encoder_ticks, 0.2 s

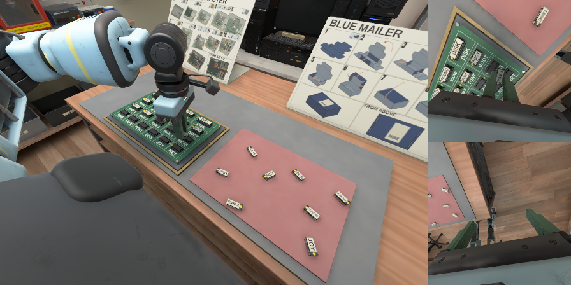R joints 151 57 -86 103 -65 115 -128, 436 -317 283, 0 0 -100, 0 -100 0, 110. L joints 134 73 -98 124 97 -93 -17, 412 344 78, 0 0 -100, -92 -39 0, 15. Torso joints 370. Base. Head 39 46. Camera 190 51 411, 53 44 -73, 63 -77 0
3769,2696,1070,3215,1310,3356,590,110,3573,2879,937,3454,3152,993,1856,15,370,0,0,2048,2495,2577

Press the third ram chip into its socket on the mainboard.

3769,2696,1069,3214,1310,3357,590,110,3555,2940,950,3386,3132,977,1616,8,370,0,0,2048,2494,2576
